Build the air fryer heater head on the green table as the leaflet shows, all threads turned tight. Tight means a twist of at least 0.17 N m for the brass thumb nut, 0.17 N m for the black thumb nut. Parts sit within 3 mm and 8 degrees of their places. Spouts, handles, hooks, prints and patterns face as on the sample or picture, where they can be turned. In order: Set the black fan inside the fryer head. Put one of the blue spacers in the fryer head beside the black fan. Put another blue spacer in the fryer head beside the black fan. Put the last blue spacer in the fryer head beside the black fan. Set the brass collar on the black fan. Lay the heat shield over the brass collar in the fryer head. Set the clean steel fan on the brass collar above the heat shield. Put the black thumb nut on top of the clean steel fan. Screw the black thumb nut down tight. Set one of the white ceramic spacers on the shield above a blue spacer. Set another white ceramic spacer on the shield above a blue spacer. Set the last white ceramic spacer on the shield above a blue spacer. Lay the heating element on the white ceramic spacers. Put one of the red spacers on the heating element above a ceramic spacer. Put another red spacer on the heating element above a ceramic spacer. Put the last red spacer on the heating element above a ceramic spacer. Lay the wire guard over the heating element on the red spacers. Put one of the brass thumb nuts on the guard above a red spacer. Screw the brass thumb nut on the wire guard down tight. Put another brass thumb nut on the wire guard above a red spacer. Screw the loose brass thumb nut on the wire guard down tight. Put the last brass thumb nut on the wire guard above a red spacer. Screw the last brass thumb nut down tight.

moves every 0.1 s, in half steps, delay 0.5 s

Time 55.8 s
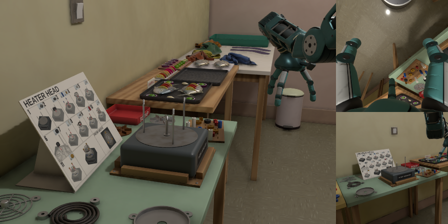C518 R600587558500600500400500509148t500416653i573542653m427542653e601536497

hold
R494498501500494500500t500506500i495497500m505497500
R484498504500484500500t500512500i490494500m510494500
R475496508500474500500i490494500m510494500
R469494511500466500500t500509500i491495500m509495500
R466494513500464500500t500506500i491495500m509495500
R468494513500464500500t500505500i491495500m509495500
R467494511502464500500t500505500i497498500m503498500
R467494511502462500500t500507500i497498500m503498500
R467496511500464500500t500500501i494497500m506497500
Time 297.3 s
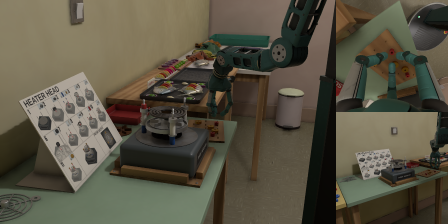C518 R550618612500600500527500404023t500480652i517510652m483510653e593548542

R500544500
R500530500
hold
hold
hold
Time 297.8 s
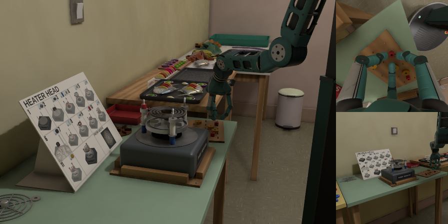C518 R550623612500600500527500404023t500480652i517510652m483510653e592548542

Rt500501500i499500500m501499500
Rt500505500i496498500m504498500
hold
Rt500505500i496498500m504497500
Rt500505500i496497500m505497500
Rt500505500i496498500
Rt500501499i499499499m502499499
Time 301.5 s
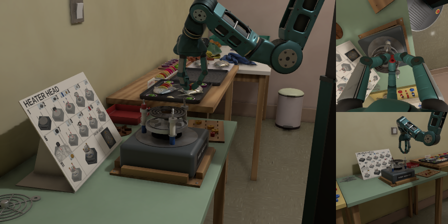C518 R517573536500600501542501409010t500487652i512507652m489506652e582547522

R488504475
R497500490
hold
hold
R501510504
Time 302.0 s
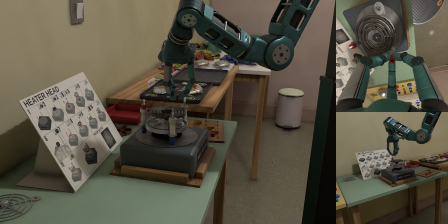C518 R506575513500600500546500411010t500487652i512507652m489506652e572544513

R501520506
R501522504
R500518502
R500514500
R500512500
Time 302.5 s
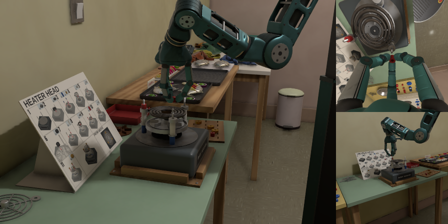C518 R505575509500600500546500411010t500487652i512507652m489506652e571543512

R500512500
R500512500
hold
R500502500
hold
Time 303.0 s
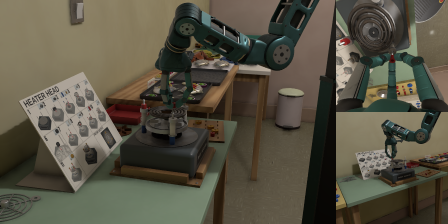C518 R505580510500600500546500411010t500487652i512507652m489506652e573544513

hold
R500512500
R500524500
R500528500
R500522500
R500512500
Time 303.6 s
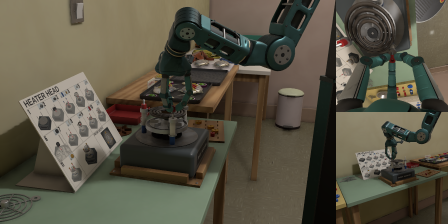C518 R505582510500600500546500411010t500487652i512507652m489506652e573544513

R500504500
hold
hold
Rt500505498i493496497m507497497
R500498500t500499500i499500500m501500500
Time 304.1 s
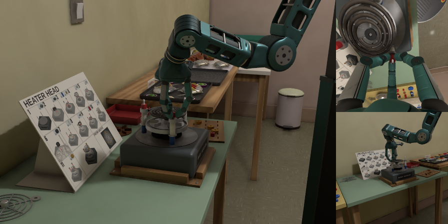C518 R505587510500600500546500411010t500487652i512507652m489506652e574544513

R500496500i501500500m499500500
R500492500t500498500i501501500m499501500
R500478500i502501499m498501499
R500460502t500497499i502501499m498501499
R506442511500498500500t500496500i504502500m496502500
R514432524t500496500i503502500
R528448553
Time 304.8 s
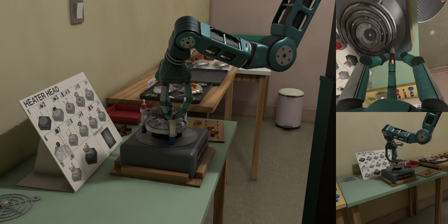C518 R505587510500600500546500411012t500485653i513508653m488507653e575544513

R542474579i501500500
R550500592500498498500
R550516594
R548532592502498500500
R547546586502498500500
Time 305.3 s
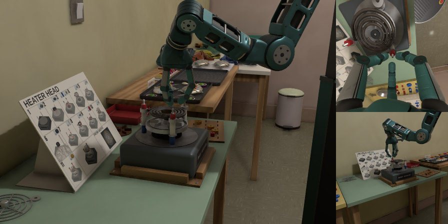C518 R506575512499600500547500412021t500481652i517510652m484509652e573544514

R544558580
R542562577
R541566575502498500500
R541568575
R540566577
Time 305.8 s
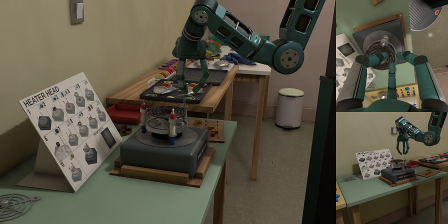C518 R518576535500600499548499412023t500480652i517510652m483510653e585548522

R540566577500498502500
R542566577
R541566575
R536564567502498500500
R531560560
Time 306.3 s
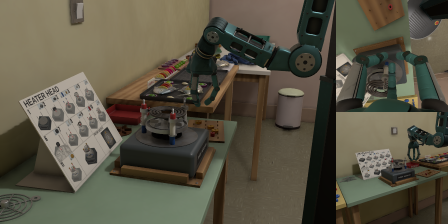C518 R529592556501600499550499413023t500480652i517510652m483510653e600551524

R520550542
R511538521
R503522508
hold
hold
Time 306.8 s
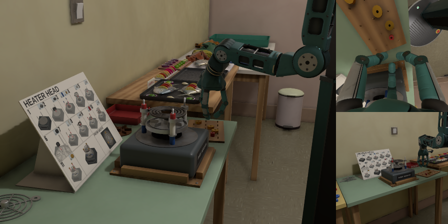C518 R540610575500600499551499414023t500480652i517510652m483510653e604551524

hold
hold
R500520498
R502542498
R502548498
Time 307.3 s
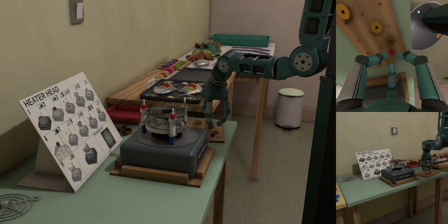C518 R543618581500600499551499414023t500480652i517510652m483510653e603551526

R500540500
R498524500
R500508500
hold
hold
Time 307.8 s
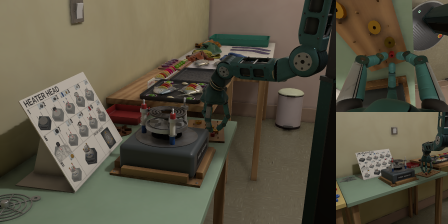C518 R543624581500600500551499414023t500480652i517510652m483510653e602551526

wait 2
Rt500505500i497498500m505497500
hold
Ri496498500
Rt500505500i496498500m505497499
Rt500505500i496498500m505497499
Rt500499500i496498500m501500500
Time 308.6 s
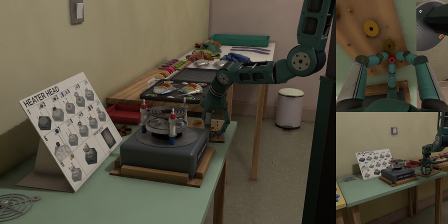C518 R543628581500600500551500414023t500480652i517510652m483510653e601551527

Rt500503498i495497498m505497497
Rt500508495i491495494m511494493
Rt500511495i489494493m513493492
Rt500508496i492495495m509494495
R500488500
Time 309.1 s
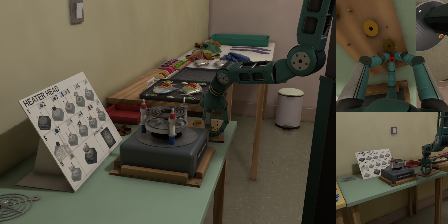C518 R543628581500600500551500414012t500486653i514508653m488507653e601551527

R500466500
R497438494
R490414487
R483402478
R475400465t500509496i490494495m511493494
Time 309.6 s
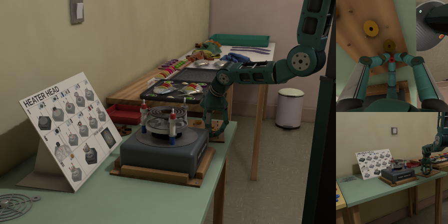C518 R543628581500600500551500414010t500486652i512507652m489506652e601551527

R469404454t500510495i489493494m512492493
R462410445t500511494i489493493m513492492
R456416438t500511495i489493493m512492493
R452422432i489493493m512492493
R447430429m512492493
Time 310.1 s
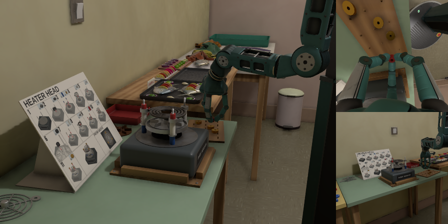C518 R541611579500600500551500414010t500486652i512507652m489506652e604551525

R444440423
R442452422
R444464421t500509495i491494495m510493494
R452478432t500508496i493495496m508494495
R464490449i493495496m508494495
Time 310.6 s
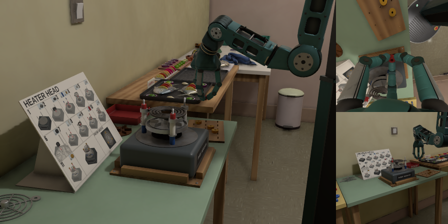C518 R531587564500600500551500414010t500486652i512507651m489506652e599551526

R479496469i493495496m508494495
R492498487i493495496m508494495
Ri493495496m508494495
Ri493495496m508494495
Ri493494496m508494495
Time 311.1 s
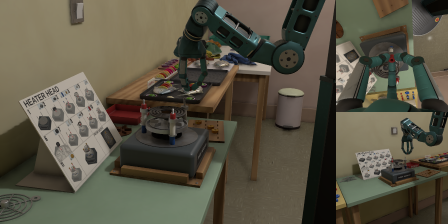C518 R517576544500600500551500414010t500486652i512507651m489506652e584548524

R500506502i493494496m508494495
R500516502i493494496m508493496
R500522502i493494496m508493496
R500520502i493494496m508493495
R500516502i493494496m508493495
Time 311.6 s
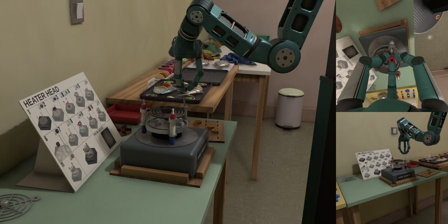C518 R514575540500600500551500414010t500486652i512507652m489506652e582548523

R500512500i493494496m508493495
R500510500i493494496m508493495
R500512500i493494496m508493495
R502510500i493494496m508493495
Ri493494496m507493495
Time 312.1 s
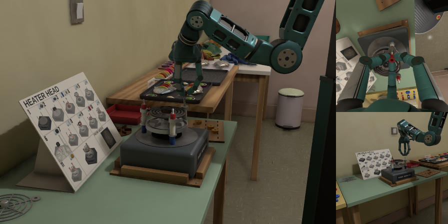C518 R514578541500600500551500414010t500486652i512507652m489506652e583548524

Ri493494496m507493495
Ri493494496m507493495
Ri493494496m507493495
R498506500i493494496m507493495
R498518500i493494496m507493495
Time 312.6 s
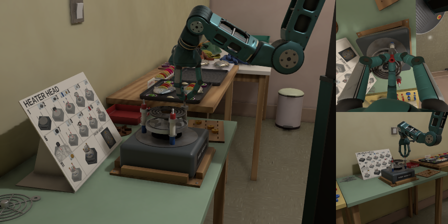C518 R514582541500600500551500414010t500486652i512507652m489506652e585548524

R500526500i493494496m507493495
R502526500i493494496m507493495
R500518500i493494496m507493496
Ri493494496m507493496
R500502498i493494496m507493496
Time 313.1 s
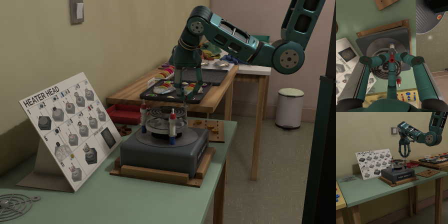C518 R514582541500600500551500414010t500486652i512507652m489506652e585548524

Ri494494496m507493495
Ri494494496m507493495
Rt500504498i497497498m504496498
R500498500t500500501i499500500m500500501
Rt500499500i501500500m499501500
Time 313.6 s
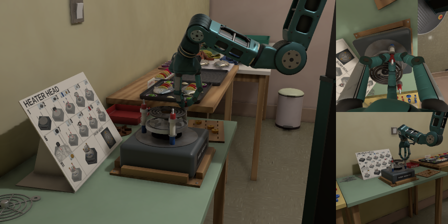C518 R514588541500600500551500414010t500486652i512507652m489506652e586549523

R500496500t500498500i501501500m499501500
R500486500t500498499i502501500m498501499
R500468500t500497500i502501500m498501500
R500458500t500497500i503502500m497502500
R500458500i502501500m496502500
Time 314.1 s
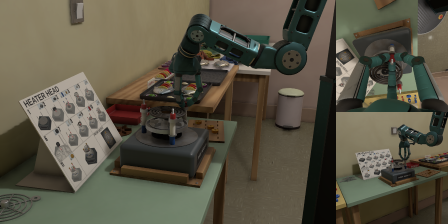C518 R514587540500600500551500414011t500486652i513507652m488507652e586549523

R500468500
R500484500t500499500i501501500
hold
hold
hold
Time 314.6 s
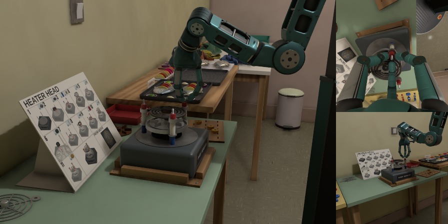C518 R514582540500600500551500414018t500482652i515509652m486508652e585548523

B503500500
B511500500
B522500500
B534500502
B544500504
B553501504
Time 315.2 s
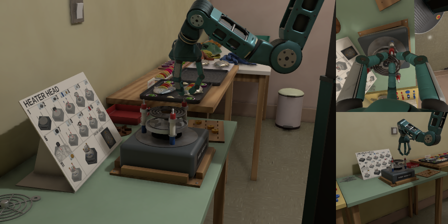C518 R514578540500600500551500414023t500480652i517510652m483510652e583548524

B560501503
B565500501
B568500499
B568500500
B566500501
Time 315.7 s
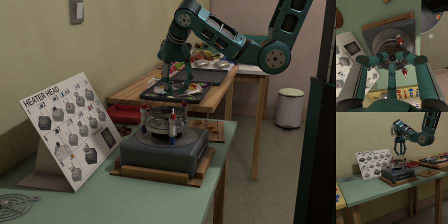C518 R503577536500600500551500414023t500480652i517510652m483510652e571548518

B561500500
B556500500
B548500500
B538500500
R505498503 B527500500
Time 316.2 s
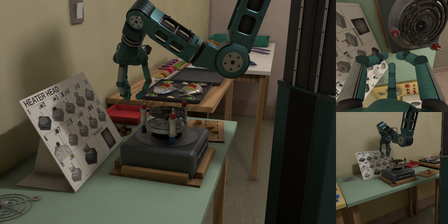C518 R471578522500600500551500414023t500480652i517510652m483510652e540548505

B515500500
hold
hold
hold
hold
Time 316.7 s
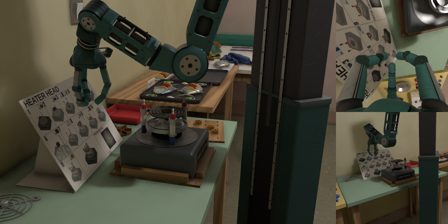C518 R445578510501600500551500414023t500480652i517510652m483510652e514548493

hold
hold
hold
hold
hold
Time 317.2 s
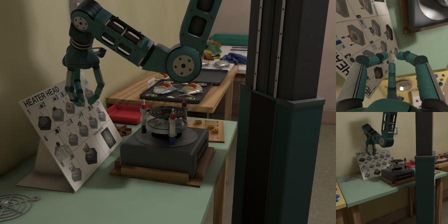C518 R443577509500600500551500414023t500480652i517510652m483510652e511548492

R497498480500498500500t500499500i501501500m499501500
R488498457500496500500
R480496434500494500500t500499500
R478496418500494500500
R474496407500492500500
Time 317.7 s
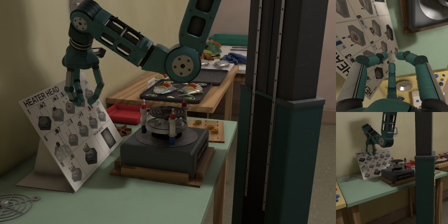C518 R442578509500600500551500414023t500480652i517510652m483510652e511548492

R470496405500492500500
R460502409500492500500
R449510414498490500500
R434518425498490500500
R426526434498490500500
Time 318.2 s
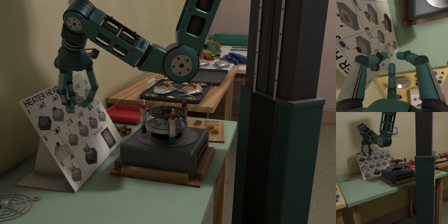C518 R439577497500600500554500416025t500479652i518510652m482510652e508547488

R419530445500490502500
R417534456500492502500
R420532463498492502500
R429530468498492502500
R446522476
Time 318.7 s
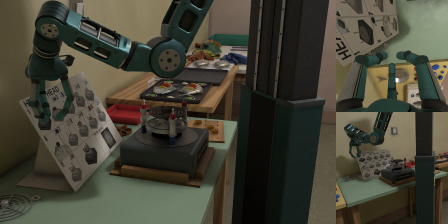C518 R427579474501600500561500421025t500479652i518511652m482510652e497542479

R463514483498498502500
R481508493
hold
R500500502500500500500
hold
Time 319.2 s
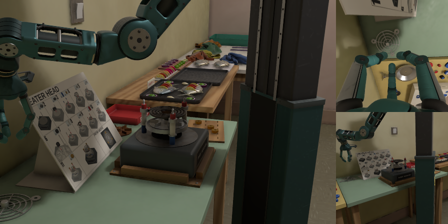C518 R406587462501600500567500426025t500479652i518511652m482510652e480529471

hold
hold
R500508500e502510500
R502522500e502524500
R502536502e502538500
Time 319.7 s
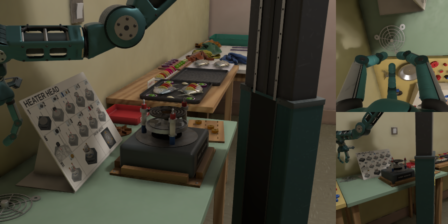C518 R401589459500600500568500427025t500479652i518511652m482510652e475523469

R500546500e500542500
R498556500e498542500
R498552500e498542500
R500546500e500544500
R500540500e502544500
